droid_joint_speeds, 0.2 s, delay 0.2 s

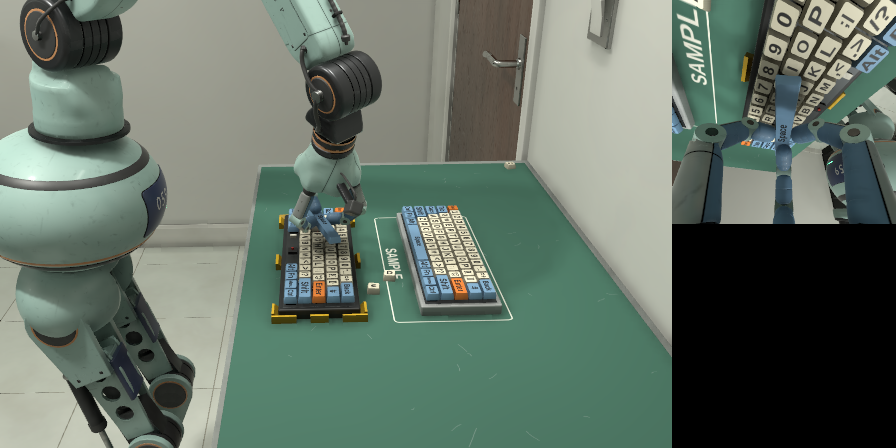R joints 35 41 100 18 57 140, 385 -209 69, -14 37 -92, -98 10 19, 17, tips 0 -19 133, 14 9 133, -13 7 132. Torso joints 318. Base. Camera 380 -1203 540, 3 90 -43, 100 -3 0

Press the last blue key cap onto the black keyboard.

[0.12, -0.01, 0.15, 0.18, -0.15, 0.03, 0.89, 0.000, 0.000, 0.000, 0.000, 0.000, 0.000, 0.000, 0.000, 0.000, 0.000, 0.000, 0.000, 0.00]
